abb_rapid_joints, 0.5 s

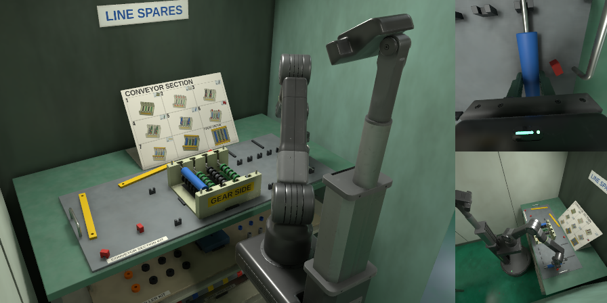R joints 33 51 75 0 54 -38, 500 -365 33, 0 0 -100, 8 -100 0, 31. Torso joints 479. Base. Camera -639 606 873, 76 -42 -49, -48 -88 1
MoveAbsJ [33.0,51.1,74.7,-0.3,54.2,-37.6], vmax, fine, tool0;
g_MoveTo 31.1;
Set_torso [478.6];
Set_base [0.0,0.0,0.0];

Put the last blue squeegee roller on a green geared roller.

MoveAbsJ [32.5,48.4,74.9,-0.3,56.7,-37.0], vmax, fine, tool0;
g_MoveTo 0.0;
